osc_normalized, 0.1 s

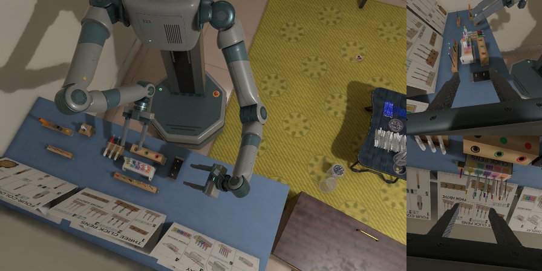R 561 -119 186, 90 -18 -41, 19 98 0, 70. L 666 161 177, -21 -79 -57, -97 26 0, 70. Base. Camera 957 302 1552, -33 -7 -94, -11 99 -4

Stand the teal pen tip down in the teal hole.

done
